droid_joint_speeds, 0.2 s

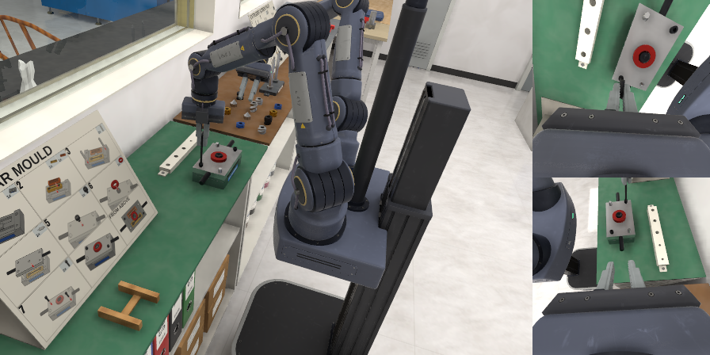R joints 42 16 21 102 18 73 61, 393 -253 167, 0 71 -71, 100 0 0, 25. L joints -52 36 -32 98 0 59 131, 425 36 134, 0 0 -100, -96 -28 0, 6. Torso joints 509. Base. Camera 45 984 724, 16 -81 -56, -95 -27 13

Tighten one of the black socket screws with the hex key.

[0.00, 0.00, 0.00, 0.00, 0.00, 0.00, 0.00, 0.77, 0.31, -0.13, 0.47, 0.06, -0.32, -0.03, -1.59, 1.00, 0.000, 0.000, 0.000, 0.00]
